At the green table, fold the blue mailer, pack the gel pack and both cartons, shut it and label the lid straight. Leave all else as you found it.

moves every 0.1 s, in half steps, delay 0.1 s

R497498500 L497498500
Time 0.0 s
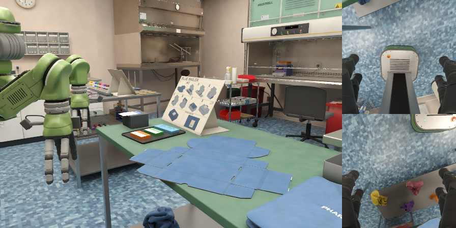C514 R425576416500600500480500598126t518426647i518574647m482574647r482426647e357541438 L408576510500600500520500402126t518574647i518426647m482426647r482574647e340541534

hold
hold
L499500502
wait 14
R498500509 L497500508t500499500i500501500m500501500r500499500
R500506540t500506500i500494500m500494500r500506500 L500508540t500494500i500506500m500506500r500494500
R501512576t500512500i500489500m500489500r500511500 L503514577t500488500i500512500m500512500r500488500
R501514596t500511500i500489500m500489500r500511500 L503520597t500489500i500511500m500511500r500488500
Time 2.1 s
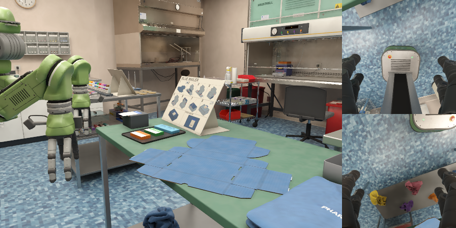C514 R426577421500600500480500598124t518430647i518570647m482570647r482430647e356542439 L408577515500600500520500402123t518570647i518430647m482430647r482570647e339541535

R500514600t500509499i500490499m500490499r500511499 L502520601t500491500i500511500m500511500r500489500
R501514598t500506500i500489500m500489500r500511500 L503520600t500494500i500511500m500511500r500489500
R503514597t500505500i500489500m500489500r500511500 L504518598t500495500i500511500m500511500r500489500
R501516596t500505500i500488500m500488500r500512500e503508512 L504518595t500495500i500511500m500511500r500489500
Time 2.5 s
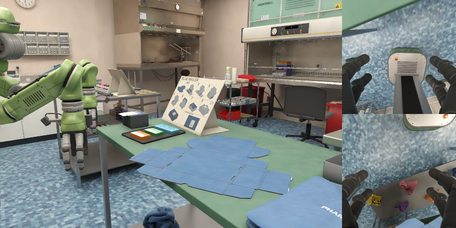C514 R426580442500600499480501598097t518442647i518555647m482555647r482445647e355545442 L410582537500600499520499402096t518558647i518445647m482445647r482555647e337543539

R501516596t500507500i500489497m500489497r500511497e505502514 L504518595t500493500i500511497m500511497r500489497
R503514597t500508500i500489493m500489493r500511493e511500516 L504518598t500492500i500511493m500511493r500489492
R503514597t500509500i500487486m500487486r500513486e515502516 L503518592501492498500t500491500i500512487m500512487r500488487
R501514596t500509497i500488487m500488487r500512487e519502522 L503510557501456498500t500491497i500512487m500512487r500488487e507506510
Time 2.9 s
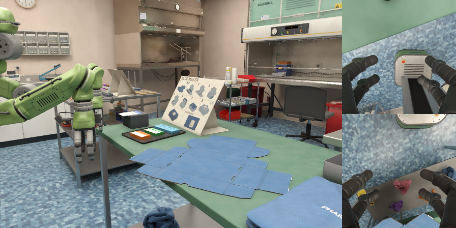C514 R427584463500600499480501598073t518451647i518540642m482540642r482460642e356546445 L411586557500600499520499402072t518549647i518460642m482460642r482539642e338545542

R501512588t500509493i500489491m500489491r500511491e520502523 L498504519502418501500t500491493i500511491m500511491r500489492e502498504
R502506554t500509490i500492497m500492497r500508497 L497498500502398501500t500492489i500509496m500509496r500491496
R500502517t500511487i500497499m500497499r500503499 L497498498502394501500t500489487i500502499m500502499r500498499
Rt500510491i500497500m500497500r500503500 L498498496501394498500t500490490i500503499m500503499r500497499e503506500
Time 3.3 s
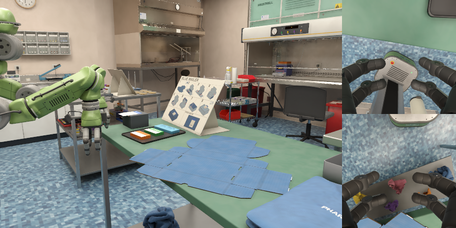C514 R428587478500600499480501598047t518464638i518527631m482527631r482474631e360546450 L411587562500600499572500430047t518537638i518473631m482473631r482526631e340546544

Rt500508495 L498498496501392498500t500491495
Rt500506499 L498500499500394500500t500494499i500502500m500502500r500498500e500500500
Rt500498503i500493498m500493498r500507498 L500500500500394500500t500503504i500506498m500506498r500494498e503496500
Rt500494501i500499500m500499500r500500499 L498498499500392500500t500507502i500501500m500501500r500499500e502498501
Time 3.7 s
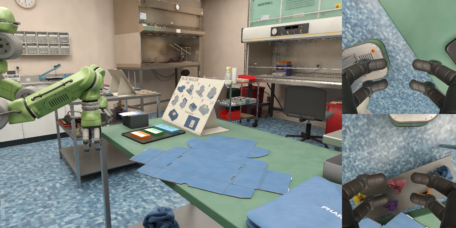C514 R428586477500600500480500598035t518474631i518525631m482525631r482476631e360546450 L411587562500600500600500501035t518526631i518475630m482475630r482525630e340547544

Rt500501499i500501500m500501500r500499500 L498498499500392500500t500499498r500501500e502502501
Rt500505498 L498498499500394500500t500492496i500503499m500503499r500497499e502500501
L498498499500394500500t500486494i500512495m500512495r500488495e502498501
L498500499500394500500t500502500i500498501m500498501r500502501e502500501
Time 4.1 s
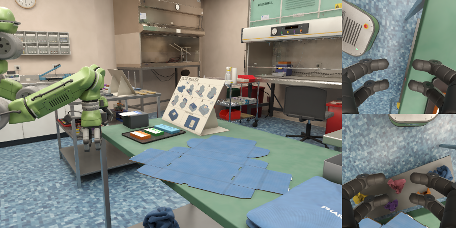C514 R428586477500600500480500598034t518474631i518524631m482524631r482476630e360546449 L411587562500600500570500572030t518524630i518479629m482479629r482522629e340547544

L498500499500394500500t500501502i500496502m500496502r500504502e502500501
L498500499500392500500t500504502i500492503m500492503r500508503e502500501
L497498500500400500500e500496500
L497498500500436500500
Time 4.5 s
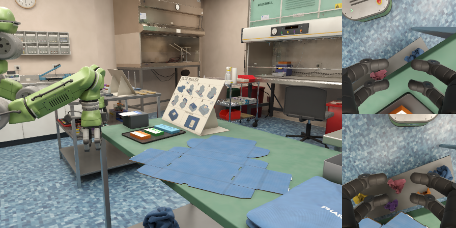C514 R428586477500600500480500598033t518475631i518524631m482524631r482476630e360546449 L411587562500600500499500600032t518524631i518477630m482477630r482523630e340547544

hold
R497500500
hold
hold
hold
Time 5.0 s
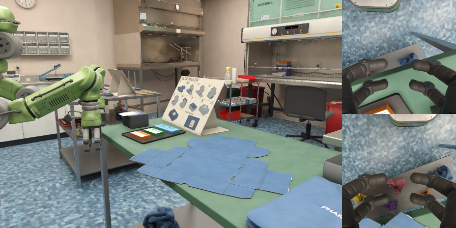C514 R428587478500600500480500598033t518475631i518524631m482524631r482476630e360546450 L411587562500600500480500598033t518525630i518475631m482475631r482525631e340547544

hold
R497498498 L497498498
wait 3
R500494500 L497494500
R498480499e500482500 L497480500e500478500
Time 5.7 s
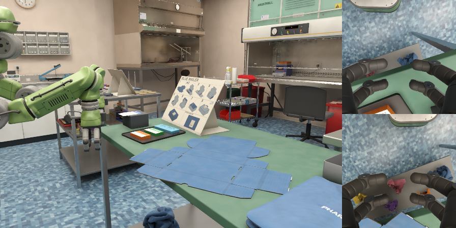C514 R428586477500600500480500598033t518475631i518524631m482524631r482476630e359546449 L411587562500600500481500598033t518525630i518475631m482475631r482525631e340547544

R498464499e500466500 L498464499e500460500
R497454500e500456500 L498454499e500452500
R497456500e500456500 L498456499e502454501
R498464499e500464500 L498464499e502464501
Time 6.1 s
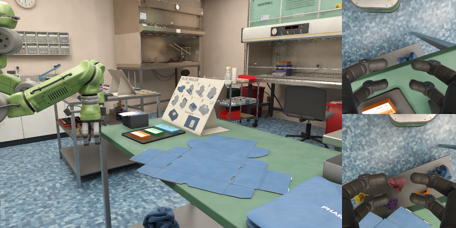C514 R428580477500600500480500598033t518475631i518524631m482524631r482476630e360540449 L411580562500600500481500598033t518525630i518475631m482475631r482525631e339540544

R498480499e500482500 L498480499e502482501
Re500496500 Le502496501
hold
hold
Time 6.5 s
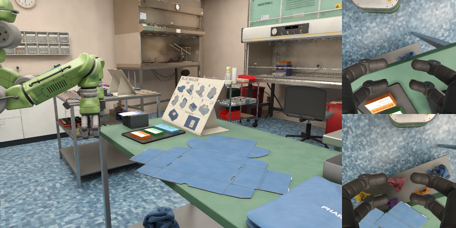C514 R428575477500600500480500598033t518475631i518524631m482524631r482476630e360535449 L411575562500600500481500598033t518525630i518475631m482475631r482525631e339535544

L497498500
hold
B501498501
L498498499 B504492503
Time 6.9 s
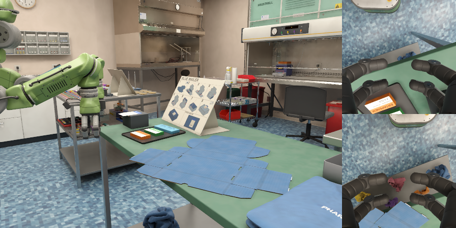C514 R428575477500600500480500598033t518475631i518524631m482524631r482476630e359535449 L411575562500600500481500598033t518525630i518475631m482475631r482525631e339535544

B508484507
B511476510
B515469513
B518463516
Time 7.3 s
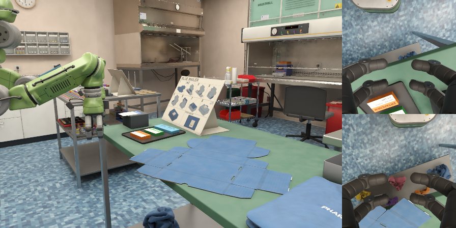C514 R433575474500600500478500598033t518475631i518524631m482524631r482476630e364535445 L414575558500600500478500598033t518525630i518475631m482475631r482525631e343535539

B521457519
B524451521
B527447523
B529443525
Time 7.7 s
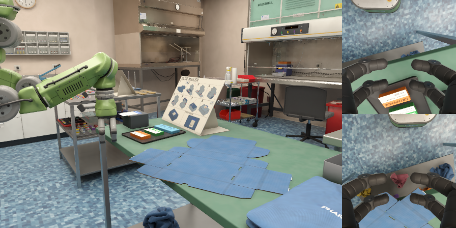C514 R446575464500600500473500596033t518475631i518524631m482524631r482476630e379535432 L423575547500600500473500596033t518525630i518475631m482475631r482525631e352535525

B530440526
B532437527
B532436528
B532436529
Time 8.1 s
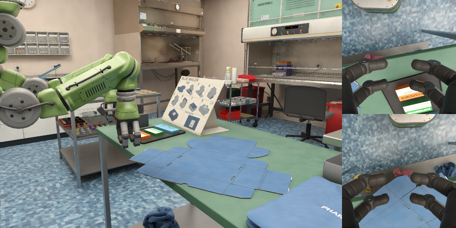C514 R466575451500600500465500594033t518475631i518524631m482524631r482476630e401535415 L437575532500600500465500594033t518525630i518475631m482475631r482525631e367535505

B532436528
B532437527
B531439527
B530442526
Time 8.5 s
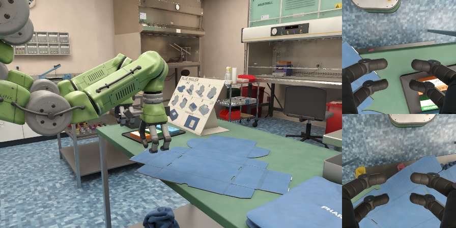C514 R485575442500600500458500591033t518475631i518524631m482524631r482476630e426535399 L450575520500600500459500591033t518525630i518475631m482475631r482525631e384535486

B527445524
B525450521
B522455519
B519461517
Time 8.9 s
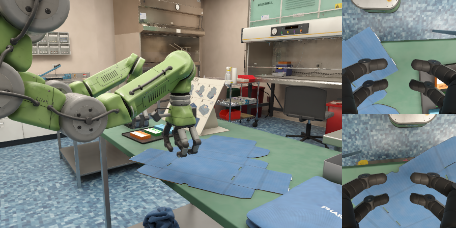C514 R507575433500600500451500587033t518475631i518524631m482524631r482476630e448535387 L465575508500600500451500587033t518525630i518475631m482475631r482525631e401535470

B516467515
B513474511
B509482508
B505489505
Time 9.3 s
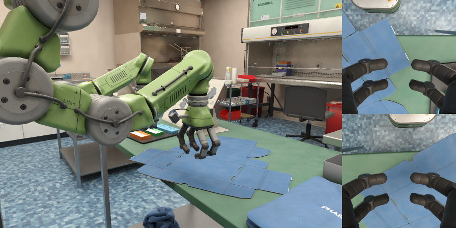C514 R518575429500600500448500585033t518475631i518524631m482524631r482476630e462535380 L473575502500600500448500585033t518525630i518475631m482475631r482525631e411535461

hold
hold
hold
hold
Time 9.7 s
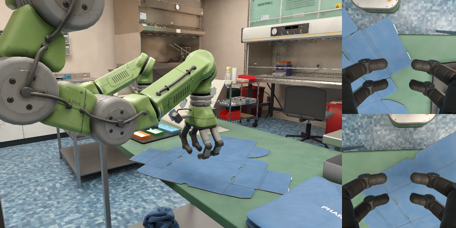C514 R519575429500600500447500585033t518475631i518524631m482524631r482476630e465535379 L474575502500600500447500585033t518525630i518475631m482475631r482525631e413535460

hold
hold
hold
hold
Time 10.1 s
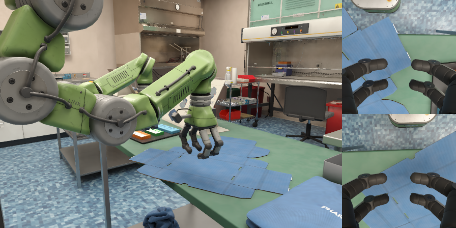C514 R519575429500600500447500585033t518475631i518524631m482524631r482476630e465535379 L474575502500600500448500585033t518525630i518475631m482475631r482525631e413535460

hold
R530506490503488502500 L496508462497488498500
R564516478506474505500 L499516424495474494500e467516470
R580522473505468506500 L499522407495468494500
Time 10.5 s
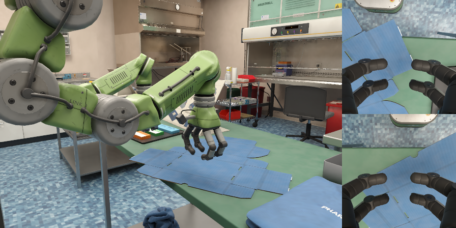C514 R524576428498600501442498582033t518475631i518524631m482524631r482476630e466535379 L474577497501600499443502582033t518525630i518475631m482475631r482525631e412536459

R580520473505468506500 L499520407493468492500
R579522474506470505500 L498522409493468492500
R576526475508470503500 L497526413492470494500
R567534477506472505500 L496534425492472494500
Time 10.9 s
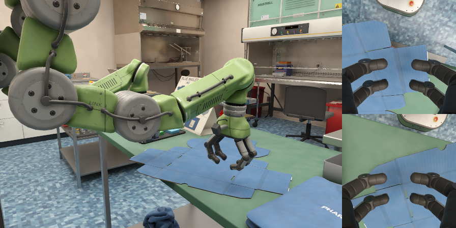C514 R538580423493600504427492568033t518475631i518524631m482524631r482476630e478534382 L474580480506600496427507568033t518525630i518475631m482475631r482525631e403542452

R554542481505476504500 L498544439492476494500
R542552487504480501500 L499552452494480495500
R530554490504484501500 L499552464495484496500
R515534494503490500500 L497534480
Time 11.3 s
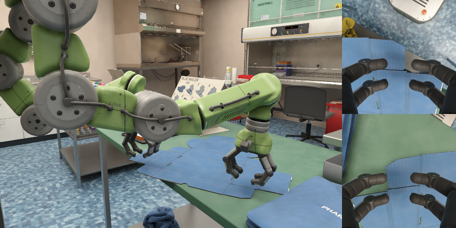C514 R552591419488599507416486552033t518475631i518524631m482524631r482476630e488534383 L474591465511599493416513552033t518525630i518475631m482475631r482525631e396550449

hold
hold
hold
hold
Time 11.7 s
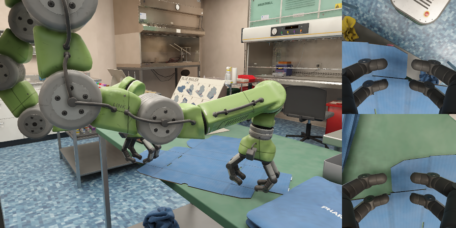C514 R553594418488599507414486550033t518475631i518524631m482524631r482476630e490536383 L474594464512599493415514550033t518525630i518475631m482475631r482525631e394552449

hold
hold
L500500503
hold
hold
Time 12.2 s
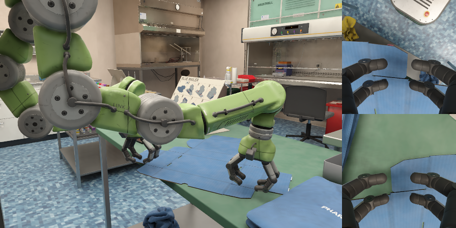C514 R553594418488599507414486550033t518475631i518524631m482524631r482476630e489536383 L474594464512599493415514550033t518525630i518475631m482475631r482525631e394552449

hold
R497516500 L498516499
R499530502 L501532498
R499532502 L501534498
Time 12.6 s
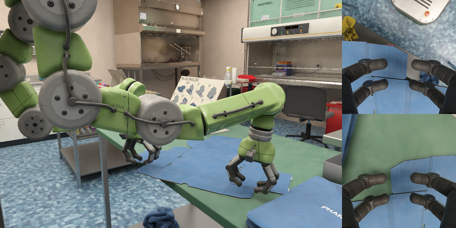C514 R553596418488599507414486550033t518475631i518524631m482524631r482476630e489536383 L474596464512599493415514550033t518525630i518475631m482475631r482525631e394553449

R496522502 L501526498
R490514503 L504514495
R486504505 L508506493
R484500505 L510500493
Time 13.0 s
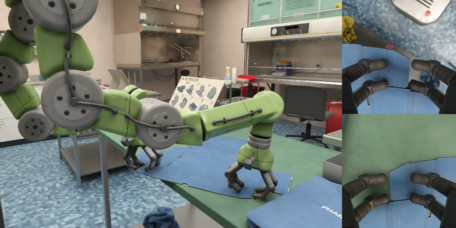C514 R552601419488599507414486550033t518476631i518524631m482524631r482476630e489538383 L475601463512599493415514550033t518525630i518475631m482475631r482525631e394554449

R484500505 L509500494
R473500500499508502500 L502496507500506500500t500499500
R458500493500516503500t500503499 L494492521500514500500r500497499
R442502487502520501500t500505498r500504499 L489492532501520498500t500496500r500495499
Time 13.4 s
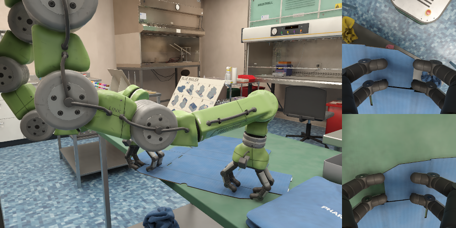C514 R549600419489599507416487553037t518472632i518524631m482524631r482472631e486539383 L476601464511599493416514553036t518528631i518475631m482475631r482528631e396554449

R434502485502524501500 L486496539501524498500t500495499
R430502487500526503500t500506498r500505499 L486498542500526500500i500503499m500503499r500496498
R430502490500526503500t500505498i500497499m500497499r500504498 L490498543500526500500t500493497i500506498m500506498r500493497
R433502493500526503500t500507497i500494498m500494498r500507497 L494498541500526500500
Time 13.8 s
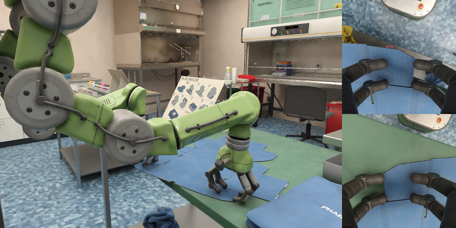C514 R537600416491599509426487566037t518472632i518524631m482524631r482472631e475544377 L473600473510599491426514566035t518528632i518477630m482477630r482528631e397553449

R432502494500526503500 L498498543501526498500t500494498r500494498
R433502500500526503500e442504474 L506494549502526497500e517500508
R436502505500524503500r500508497 L515494554502528497500
R449502512500520503500t500508498r500507498e471504486 L523494552502524497500t500497499i500499501m500499501r500497500e531484518
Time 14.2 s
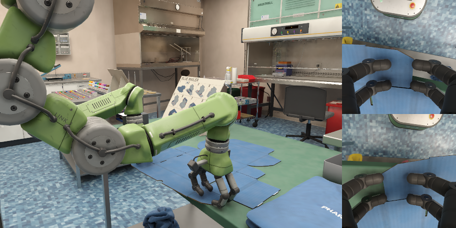C514 R523600412493599511440487579033t518470632i518519629m482519629r482472631e462546372 L469601478508599488438514577029t518526631i518481629m482481629r482526630e398553450

R462506517501514506500t500510497i500497499m500497499r500511496e469506484 L531494553504520498500i500498501m500497501r500499501e524486515
R480506520502508504500t500512496r500513495e484504491 L535492546t500499500i500497501e527490518
R516506512497496500500t500514495i500496498m500496498r500514494 L510506510499498502500r500501501 B500500500
R525502514497494500500r500515494
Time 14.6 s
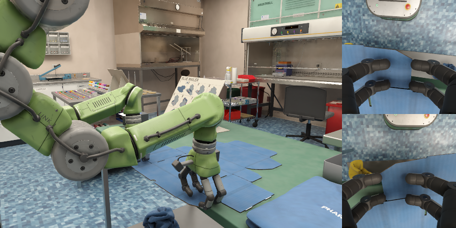C514 R517600411494599511446487583032t518469632i518517628m482517628r482471632e456547369 L466601481507599487443514581029t518524630i518479630m482479630r482524629e400551451

Rt500512496i500495498m500495498r500513495 L512508504m500499500
R495500506t500511496i500495498m500495498r500511496
Rt500511496i500495499m500495499r500512496
Rt500511496i500496499m500496499r500512496 L512504507498506499500t500499500
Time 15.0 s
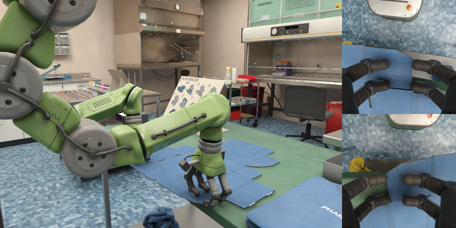C514 R521600412494599510444489582019t518476631i518511626m482511626r482479629e458546370 L467601481506599487440514579031t518526631i518478630m482479629r482526628e398551450

Rt500509496i500499500m500499500r500509496 Li500499500m500498501r500500502
Rt500506497i500504502m500504502r500505498 Li500498500
R492494514500498503500t500503499i500507504m500507504r500502500 L514496505i500499500m500499501
R487482518502496504500t500502499i500508503m500508503r500500501 L515484504500504497500i500501500m500500501r500498502
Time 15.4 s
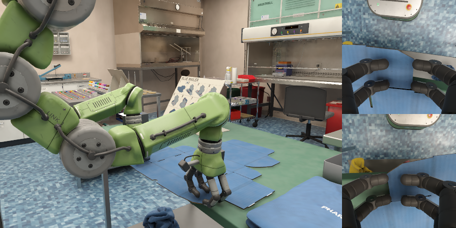C514 R520600412494599510444488582018t518477631i518511626m482511626r482479630e457546369 L467601481506599487441514579033t518527631i518477630m482478629r482527628e398551450

R484476518502494504500i500506502m500506502r500501500 L516474502502504497500t500496499i500503500m500502500r500496501
R482472517503494502500t500504498i500504501m500504501 L519468502504504495500t500494498i500503499m500503499r500493499
R481470518503498502500 L516470492t500492497i500503499m500503499r500491497
R478468519503502502500t500509497i500496499m500496499r500511496 L517466488500504497500
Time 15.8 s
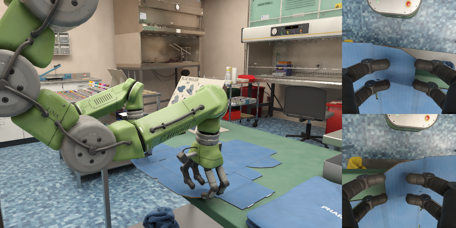C514 R519594414493599511441487580030t518473632i518518629m482518629r482473632e457545369 L469596482508599489442514580034t518530632i518479629m482479629r482530631e399550450

R475468524502504504500t500513495i500492496m500492496r500517493 L521464486498506499500
R471472528502506504500t500510497i500497499m500497499r500511496 L526464482498506499500r500492498
R466478535502506504500t500505499i500501501m500501501r500506499 L532468481498508499500i500501499m500502499r500492499
R467484538500508503500t500499502i500506502m500506502r500500502 L536474479497508500500t500494499i500502499r500493499
